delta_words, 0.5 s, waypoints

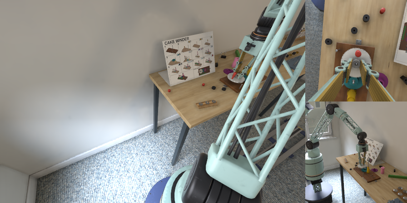R 591 526 752, 0 100 0, -44 0 90, 27. Base. Camera 608, 0 73 68, 100 0 0

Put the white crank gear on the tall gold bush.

R down 8 tipaway 0 open 13
